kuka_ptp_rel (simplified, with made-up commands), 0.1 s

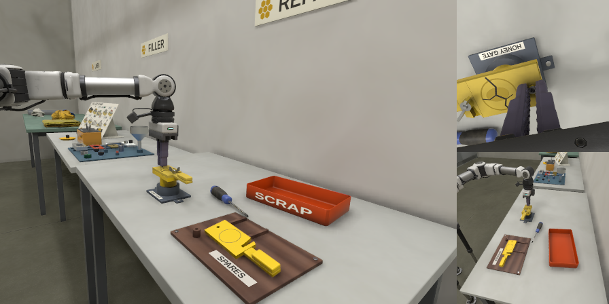R joints -72 92 87 99 87 94 168, 717 203 94, -1 0 -100, 25 97 0, 9. Torso joints 624. Base. Camera 237 -450 285, 76 62 -19, 64 -77 4

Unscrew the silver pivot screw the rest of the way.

PTP_REL {A1 0.04, A2 -0.02, A3 -0.01, A4 0.00, A5 -0.03, A6 -0.01, A7 0.08}
GRIP(0.0)
